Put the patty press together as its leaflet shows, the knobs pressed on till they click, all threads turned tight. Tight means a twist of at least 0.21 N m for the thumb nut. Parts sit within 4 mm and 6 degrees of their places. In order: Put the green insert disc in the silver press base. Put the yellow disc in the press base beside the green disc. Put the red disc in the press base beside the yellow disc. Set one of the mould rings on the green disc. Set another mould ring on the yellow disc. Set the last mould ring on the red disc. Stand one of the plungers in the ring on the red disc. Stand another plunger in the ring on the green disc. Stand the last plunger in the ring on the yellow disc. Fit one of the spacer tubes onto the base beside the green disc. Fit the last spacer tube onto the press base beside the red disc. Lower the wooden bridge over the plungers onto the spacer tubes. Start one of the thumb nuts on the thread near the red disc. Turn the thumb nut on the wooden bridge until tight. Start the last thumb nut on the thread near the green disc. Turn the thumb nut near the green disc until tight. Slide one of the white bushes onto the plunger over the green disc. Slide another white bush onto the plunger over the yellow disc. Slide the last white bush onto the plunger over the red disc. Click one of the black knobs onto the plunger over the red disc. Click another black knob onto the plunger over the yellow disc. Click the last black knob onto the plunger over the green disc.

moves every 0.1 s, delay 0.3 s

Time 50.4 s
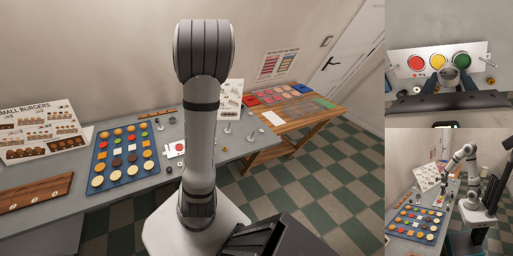C547 R507654368501600500594499533057e507520311 E457547

R500505501
hold
hold
hold
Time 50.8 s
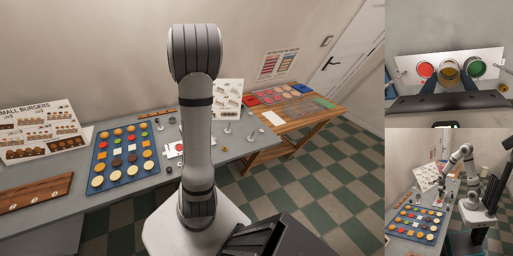C547 R500659369500600500594500533057e504522317 E457547

R501507500
R502514500
R502517500
R501513500
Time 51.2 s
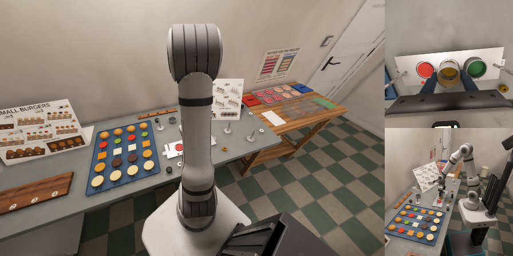C547 R500659369500600500594500533057e504523317 E457547

R500510500
R500509500
hold
R500502500
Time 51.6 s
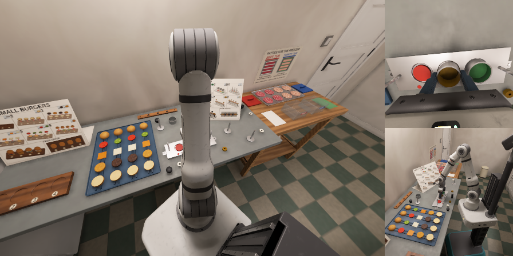C547 R501665369500600500594500533057e504525323 E457547

hold
hold
R500501500500500500510
R500501500500500501509
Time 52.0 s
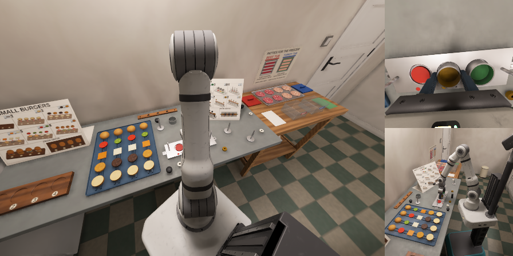C547 R501667369500600500594500533057e503526325 E457547

hold
R500500500500500500500
R500493500
R500483500
R494475509
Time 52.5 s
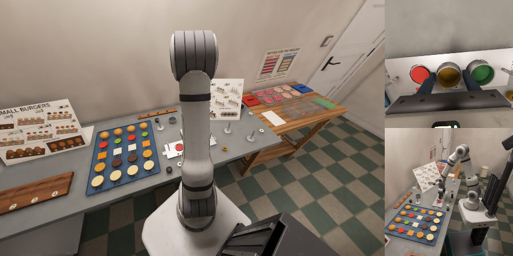C547 R500667369500600500594501533066e504526325 E457547

R482473523
R470477539500500500510
R463482549
R461487554
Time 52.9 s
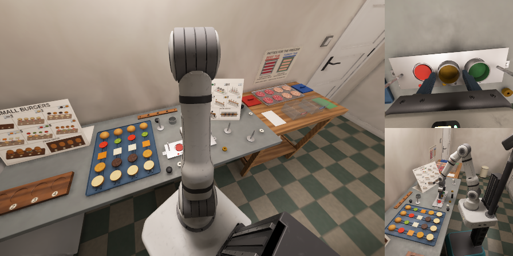C547 R500661370500600500594500533066e504524321 E457547

R461490556
R462493557
R464496558
R467500558
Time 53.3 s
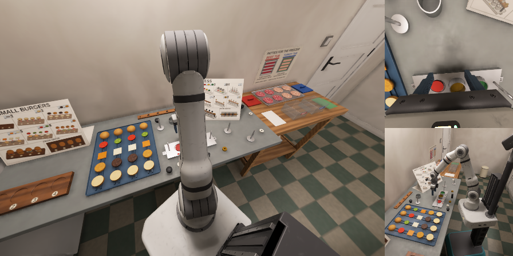C547 R486654389500600500594500533076e498527326 E457547

R469504557
R477510545
R488517524
R497516507
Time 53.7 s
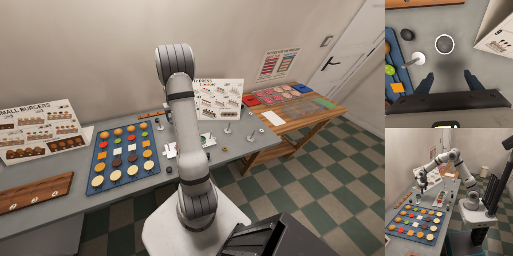C547 R472652412500600499594500533076e491537340 E457547

R500509500
hold
hold
hold
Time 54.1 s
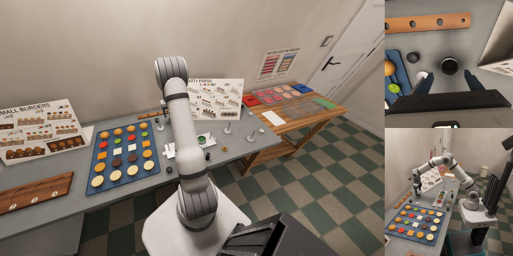C547 R466657424500600499594500533076e487547350 E457547

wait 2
R501507501
R502515503
R502523503
R501525502
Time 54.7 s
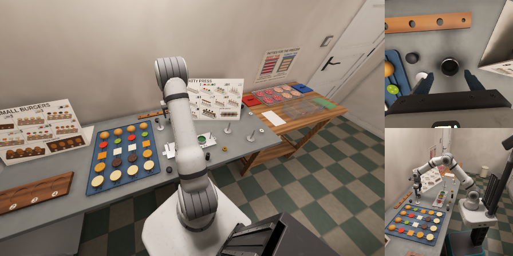C547 R466658424500600500594500533076e487547350 E457547

R501522500
R500515500
R500507500
hold
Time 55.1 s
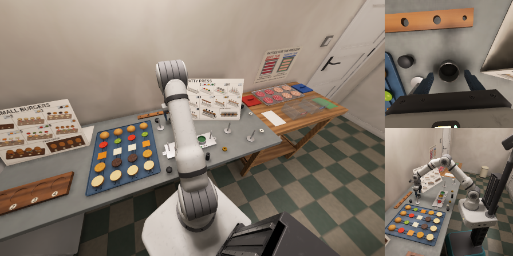C547 R466666425500600500594500533076e486551353 E457547

hold
R500500500500500500472
hold
hold
